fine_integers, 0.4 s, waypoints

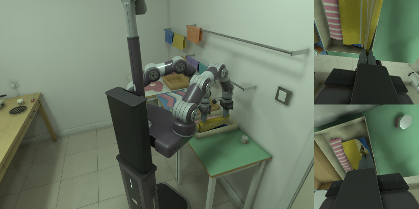R 566 -195 146, 6 -3 -100, -56 -83 -1, 3. L 417 -102 144, 1 -1 -100, -55 -84 0, 8. Base. Camera -569 -632 927, 61 61 -50, 68 -73 -6
56592,-19514,14647,29905,-9073,1081,257,41680,-10159,14402,30045,-9004,160,791,0,0,0

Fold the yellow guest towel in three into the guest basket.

56592,-19549,14132,29896,-9071,1198,320,41607,-10385,13912,30045,-9025,118,620,17,8,7
